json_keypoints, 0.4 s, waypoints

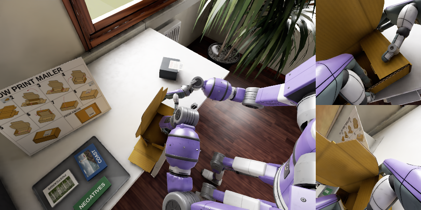R 516 -87 795, -11 95 -29, 99 7 -13, 94, tips 19 -7 123, 21 97 127, 4 106 125, -13 107 121. L 441 -17 765, -28 -2 -96, -96 -1 28, 0, tips 14 -31 123, 20 -43 122, 4 -44 122, -12 -44 120. Base. Camera 380 273 1464, 23 -47 -85, -88 -48 3
{"right": {"points": [528.8, -201.2, 830.0, 459.5, -91.3, 802.6, 571.8, -83.0, 787.6], "thumb": [19.2, -7.1, 123.2], "index": [20.8, 96.7, 126.6], "middle": [3.7, 106.2, 125.4], "ring": [-12.5, 107.2, 121.5]}, "left": {"points": [475.3, -15.3, 880.6, 431.8, -17.5, 768.3, 451.0, -17.4, 762.7], "thumb": [13.9, -30.6, 122.7], "index": [20.5, -42.5, 121.9], "middle": [4.1, -44.3, 122.2], "ring": [-12.1, -43.8, 119.6]}, "base": [0.0, 0.0, 0.000]}

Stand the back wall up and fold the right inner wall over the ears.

{"right": {"points": [525.3, -199.1, 820.5, 455.7, -90.4, 789.8, 568.3, -78.9, 784.4], "thumb": [11.9, -7.0, 122.5], "index": [20.9, 93.2, 127.5], "middle": [3.7, 106.6, 125.3], "ring": [-12.6, 106.7, 122.0]}, "left": {"points": [474.1, -15.0, 872.1, 429.2, -16.7, 760.4, 448.3, -16.6, 754.5], "thumb": [18.7, -61.7, 109.9], "index": [18.8, -31.3, 115.5], "middle": [4.9, -39.1, 119.3], "ring": [-11.8, -42.6, 119.1]}, "base": [-0.2, -0.4, 0.000]}
